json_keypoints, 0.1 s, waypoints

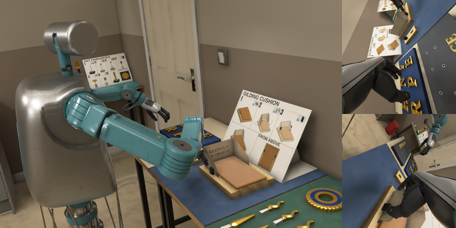R 486 -146 894, 37 -9 -92, 11 99 -5, 36, tips 15 11 124, 15 82 126, 6 43 74. L 514 306 935, 44 25 -86, -55 83 -4, 50, tips 15 -14 125, 21 -79 126, 4 -79 126. Base. Camera -104 -1216 1519, 39 86 -32, 89 -44 -11
{"right": {"points": [441.1, -135.7, 1005.3, 482.5, -174.3, 895.9, 488.6, -118.3, 892.9], "thumb": [14.8, 11.4, 124.2], "index": [15.4, 82.4, 125.6], "middle": [5.7, 43.2, 73.9]}, "left": {"points": [461.5, 276.1, 1038.6, 495.2, 335.4, 933.9, 533.6, 277.1, 936.5], "thumb": [14.8, -14.0, 124.7], "index": [21.0, -78.9, 125.6], "middle": [4.3, -78.9, 125.6]}, "base": [0.0, 0.0, 0.000]}

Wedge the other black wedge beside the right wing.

{"right": {"points": [473.5, -85.3, 1032.2, 473.8, -127.9, 916.5, 492.1, -74.7, 910.7], "thumb": [15.6, 11.4, 124.2], "index": [15.2, 82.9, 125.6], "middle": [5.7, 43.3, 74.0]}, "left": {"points": [461.1, 277.5, 1039.0, 495.3, 335.7, 933.8, 533.5, 277.0, 937.1], "thumb": [14.9, -13.7, 124.7], "middle": [4.3, -78.4, 125.4]}, "base": [-0.2, -0.5, 0.000]}
